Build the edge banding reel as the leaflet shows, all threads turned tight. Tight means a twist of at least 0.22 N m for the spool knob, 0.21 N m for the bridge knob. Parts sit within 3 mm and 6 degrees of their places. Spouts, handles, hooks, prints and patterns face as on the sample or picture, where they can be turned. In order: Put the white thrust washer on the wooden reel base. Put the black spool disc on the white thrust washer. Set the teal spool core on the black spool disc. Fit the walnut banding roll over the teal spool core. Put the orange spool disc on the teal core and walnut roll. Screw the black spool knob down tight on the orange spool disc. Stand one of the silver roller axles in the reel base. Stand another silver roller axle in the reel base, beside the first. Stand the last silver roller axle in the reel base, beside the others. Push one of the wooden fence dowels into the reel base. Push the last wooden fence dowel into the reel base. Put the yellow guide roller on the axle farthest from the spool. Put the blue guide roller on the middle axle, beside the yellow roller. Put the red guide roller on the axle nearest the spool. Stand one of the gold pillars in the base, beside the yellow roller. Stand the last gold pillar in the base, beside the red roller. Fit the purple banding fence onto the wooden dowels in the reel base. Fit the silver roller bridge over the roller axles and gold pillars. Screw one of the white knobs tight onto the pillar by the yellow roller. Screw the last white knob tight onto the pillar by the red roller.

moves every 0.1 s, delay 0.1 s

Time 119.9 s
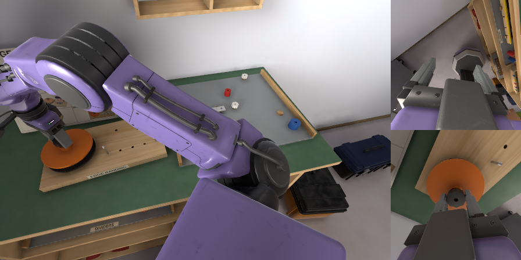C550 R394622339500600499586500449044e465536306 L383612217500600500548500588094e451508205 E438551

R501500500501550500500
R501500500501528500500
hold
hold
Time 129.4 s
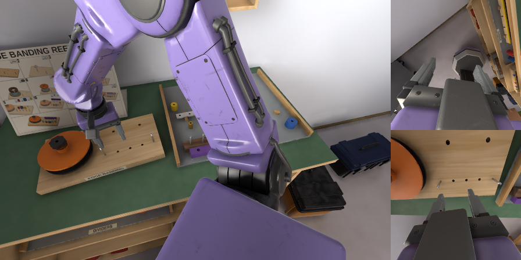C550 R435621339500600500589500546057e492512311 L383612217500600500548500588094e451508205 E438551

L501499503 B500500440
R502500502500501500500 B500500435
B500500435
B500500440
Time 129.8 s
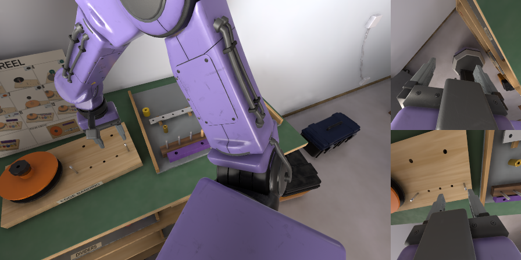C550 R435621339500600500589500545057e491512310 L383612217500600500548500588094e451508204 E438551

R500500499 B500500451
B500500466
B500500483
R499500498 L500500498
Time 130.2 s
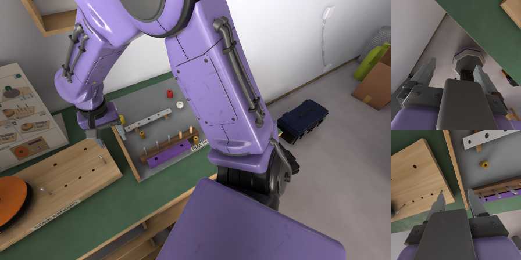C550 R435621339500600500589500545057e492512310 L383612217500600500548500588094e450508205 E438551

R498500498500499500500 L499500497
hold
L500500500
hold
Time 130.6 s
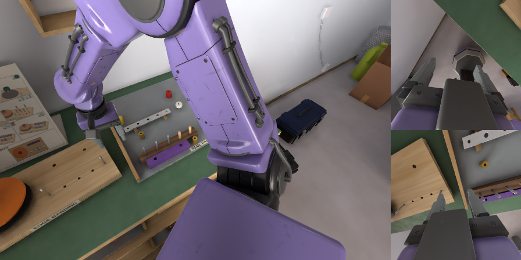C550 R435621339500600500589500546057e493512311 L383612217500600500548500588094e450508205 E438551

hold
hold
E501500
E513500
E538501
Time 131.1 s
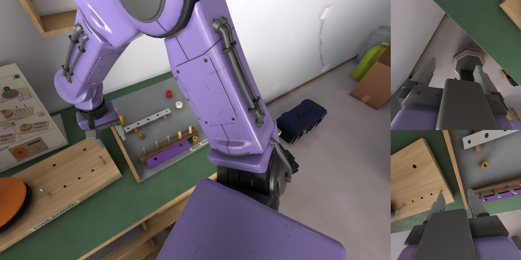C550 R435621339500600500589500545057e493512311 L383612217500600500548500588094e450508205 E438551

E570503
E594504
E600505
E584504
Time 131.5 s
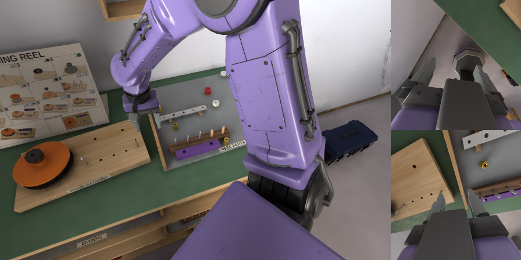C551 R469621353500600500598500518057e516512309 L384612251500600500571500570094e444507221 E455551

E553503
hold
hold
hold
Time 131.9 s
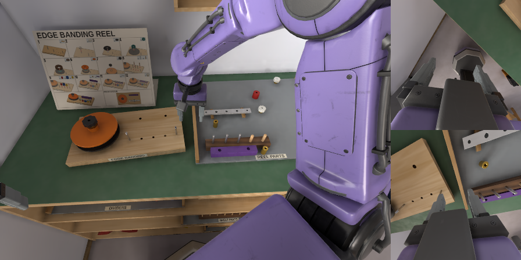C552 R498621357500600500600500494057e533512303 L391611278500600500586500551094e443507234 E468552

hold
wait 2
R500492500
R500484500
R500474500
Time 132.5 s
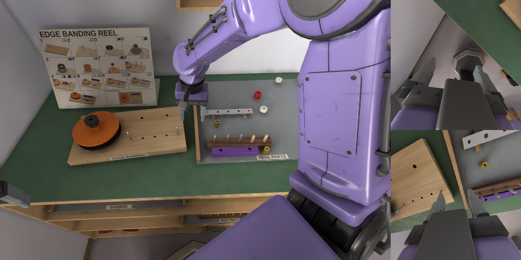C552 R498619357500600500600500494057e534512303 L391611279500600500586500551094e443507234 E469552

R500471500
R500473500
R500480499
hold
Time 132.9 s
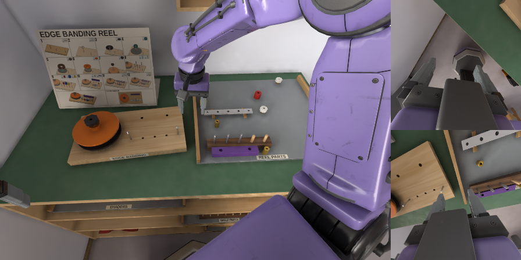C552 R498611357500600500600500494057e536509299 L391611279500600500586500551094e443507235 E469552

R500495500
hold
hold
hold
hold
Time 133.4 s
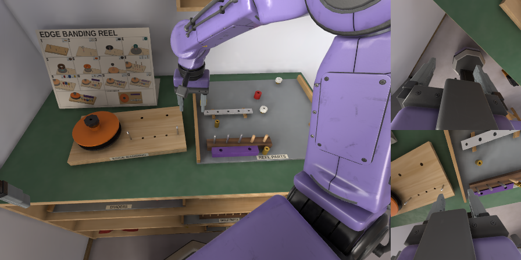C552 R498609357500600500600500494057e537509298 L391611279500600500586500551094e443507234 E469552

R499497498499500500500e505500502
R496488495497499500500e515500505
R492475492496498500500e529501510
R492461492496498500500e542503514
R496449496e551506516
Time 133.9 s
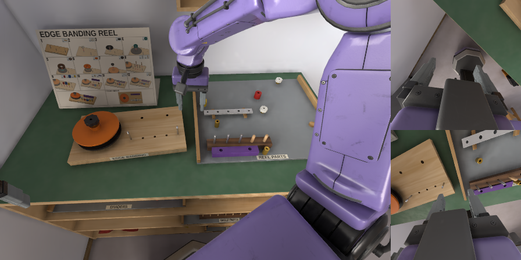C552 R497605356500600497600500495057e541509299 L391611279500600500586500551094e443507234 E469552

R502442502501500500500e553509516
R508445507504502500500e548511514
R509458509504502500500e535510510
R507475507503502500500e520507506
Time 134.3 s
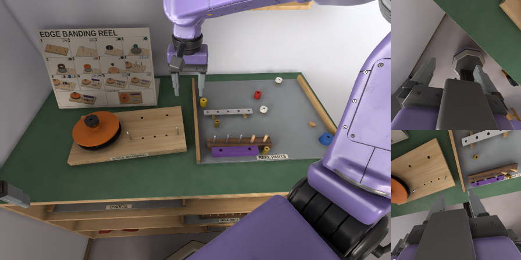C552 R497588355500600497600500495057e557511304 L391611279500600500586500551094e443507234 E469552

hold
hold
hold
hold
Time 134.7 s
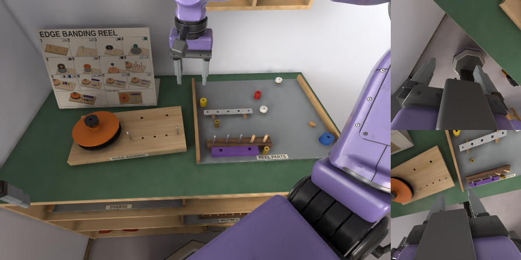C552 R498582357500600500600500494057e563512305 L391611279500600500586500551094e443507234 E469552

R504508496500500500466
R509517492
R517531487
R523542483e523505499
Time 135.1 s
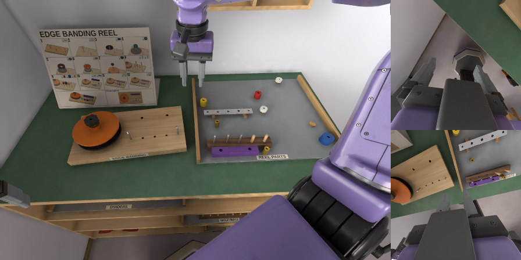C552 R499584356500600500600500494022e564513305 L391611279500600500586500551094e443507234 E469552

R528549480e526507500
R530553479e526509500
R530554479e523509501
R528554479e519510503
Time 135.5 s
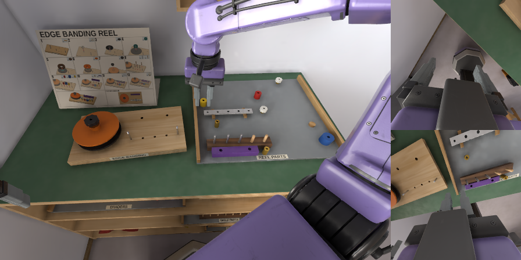C552 R508599350500600500600500493023e571515304 L391611279500600500586500551094e443507234 E469552

R523550482e513509505
R518544486e507508507
R511534491e501506508
R506524495e498504508
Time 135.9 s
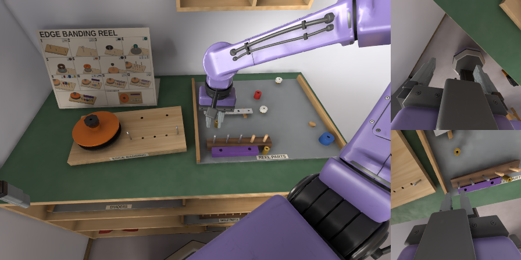C552 R516616344500600500600500494023e576518306 L391611279500600500586500551094e443507234 E469552

R502514498e498503505
Re499501503
R500502500
hold
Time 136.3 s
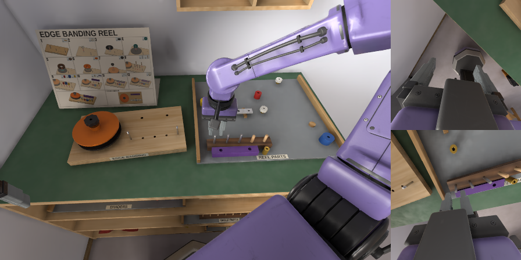C552 R517622343500600500600500494023e576519308 L391611279500600500586500551094e443507234 E469552

hold
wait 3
R500507500
R500515500
R500520500
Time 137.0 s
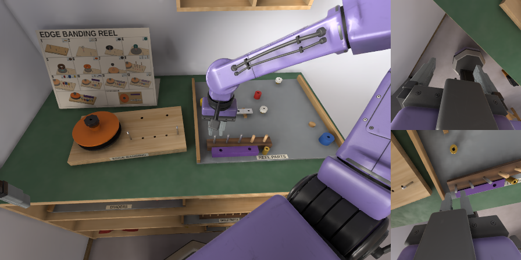C552 R517623343500600500600500494023e576519308 L391611279500600500586500551094e443507235 E469552

R500520501
R500518500
R500514500e496505508
R500510499
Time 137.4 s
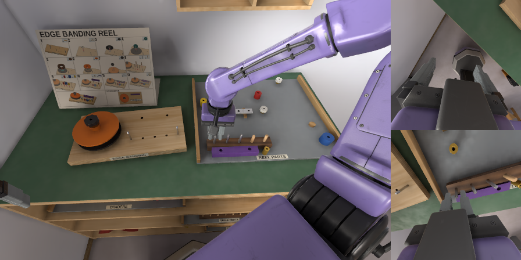C552 R517629343500600500600500494023e573520312 L391611279500600500586500551094e443507234 E469552

R500505500
hold
R500500500501500500477
hold
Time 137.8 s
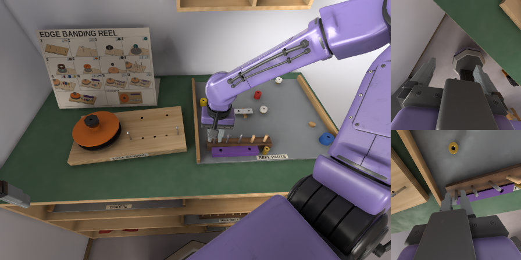C552 R517632343500600500600500494023e572521313 L391611279500600500586500551094e443507234 E469552

hold
R500500500500500500500
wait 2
R500489500
R500479500
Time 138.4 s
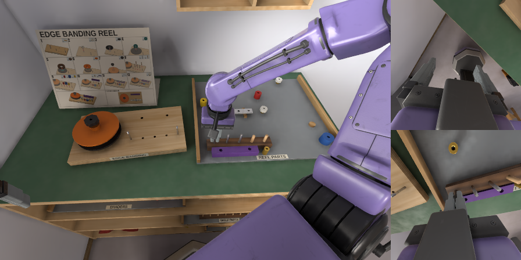C552 R517632343500600500600500494007e572521313 L391611279500600500586500551094e443507234 E469552

R496470500
R490468501500499500500e505494489
R474473502e489495499
R457481504500498500500e472497509
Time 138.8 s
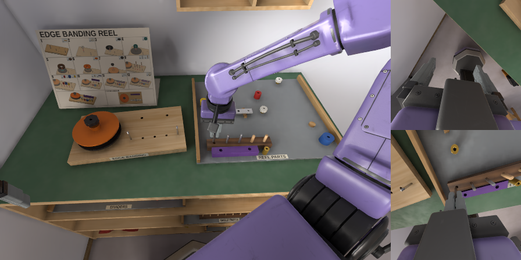C552 R516624344500600501600500494007e574519309 L391611279500600500586500551094e443507235 E469552

R443490506500498500500e455498516
R434496507500497500500e446502519
R430500506e443506519
R429502505500498501500
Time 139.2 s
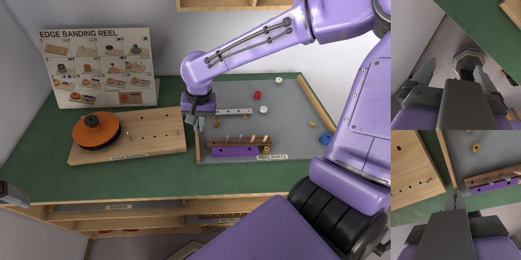C552 R500619346501600500600499496007e562518313 L391611279500600500586500551094e443507234 E469552

R429502505500498502500
R429502505500498502500
R429503506500497501500
R431505506
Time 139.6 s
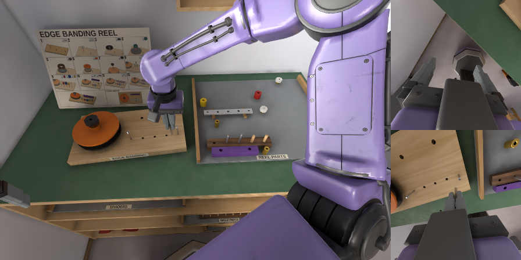C552 R477619348501600500600499498007e542521318 L391611279500600500586500551094e443507234 E469552

R439509505500498501500e451526507
R450513504500498501500e461526506
R468516503
R484516502501498501500
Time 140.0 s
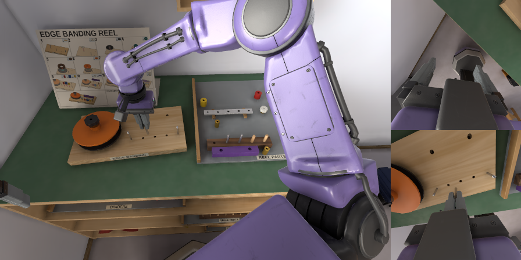C552 R457622350501600500600499501007e526529320 L392611279500600500586500551094e444507234 E469552

R494511501
hold
hold
R500501500
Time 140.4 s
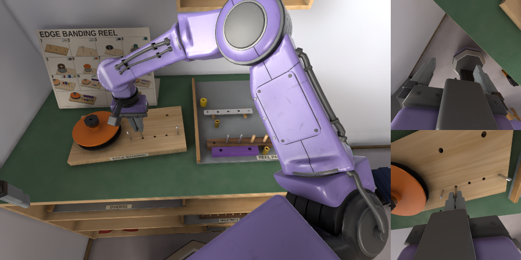C552 R453626350500600500600500503007e522532321 L391611279500600500586500551094e443507234 E469552

hold
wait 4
R500500500
R500501500
R500503500
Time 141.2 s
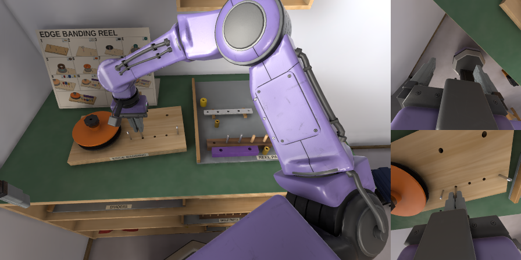C552 R453626350500600500600500503007e521532321 L391611279500600500586500551094e443507234 E469552

R500505500
R500506500
R500507500
R501507501
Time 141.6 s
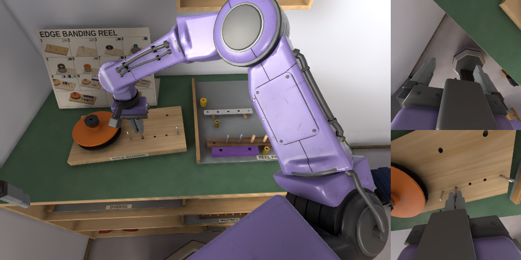C552 R452628350500600500600500503007e521533321 L391611279500600500586500551094e443507234 E469552

R501507501
R501507501
R501508500
R500509501
